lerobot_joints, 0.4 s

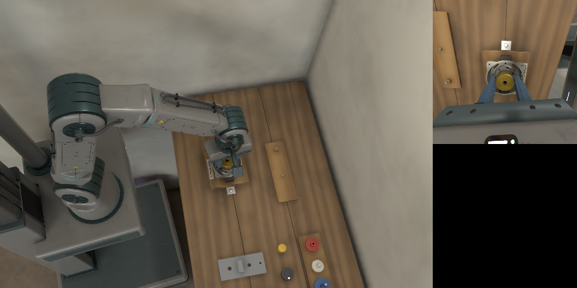R joints 21 9 15 122 -3 49 -95, 441 -42 926, 0 0 -100, -100 -2 0, 36. Torso joints 431. Camera 279 -464 2053, 12 39 -91, 96 -28 1
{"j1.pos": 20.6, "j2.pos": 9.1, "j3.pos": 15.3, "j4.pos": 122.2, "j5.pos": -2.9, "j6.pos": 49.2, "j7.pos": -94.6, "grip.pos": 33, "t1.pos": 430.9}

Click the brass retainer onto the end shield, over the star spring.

{"j1.pos": 20.4, "j2.pos": 10.0, "j3.pos": 15.3, "j4.pos": 122.9, "j5.pos": -3.3, "j6.pos": 47.7, "j7.pos": -94.3, "grip.pos": 0, "t1.pos": 430.9}
